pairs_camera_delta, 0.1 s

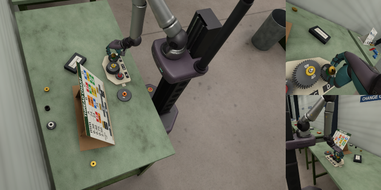R -192 -263 1544, -18 46 87, -90 -42 3, 40, tips 16 19 124, 24 74 125, 6 74 125, -10 40 66, -22 39 60. Base. Camera 1335, 18 -46 -87

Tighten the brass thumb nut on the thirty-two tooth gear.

position x=+1 y=+0 z=+0 rotation rx=-0.1 ry=+0.1 rz=+0.1 grip=-1 thumb thumb_x=-1 thumb_y=+1 thumb_z=+0 index index_x=+0 index_y=+1 index_z=-1 middle middle_x=+0 middle_y=+0 middle_z=-1 ring ring_x=+0 ring_y=+0 ring_z=+0 little little_x=+0 little_y=+0 little_z=+0 | base forward=+0 left=+0 turn_left=+0.0
